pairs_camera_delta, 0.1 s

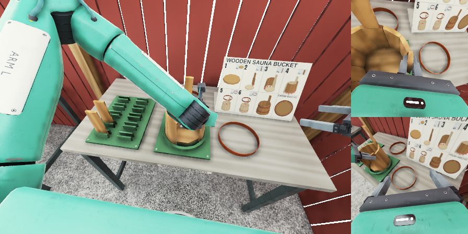R 449 -6 443, -44 -17 88, 85 -38 36, 110. L 123 0 577, 35 4 94, 89 29 -34, 13. Base. Camera 1389, 0 -67 -74

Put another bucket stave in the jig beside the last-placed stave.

R: position x=+0 y=+0 z=+0 | L: position x=-1 y=+6 z=+7 rotation rx=-0.1 ry=+0.2 rz=+0.0 grip=-13 | base forward=+0 left=+0 turn_left=+0.0
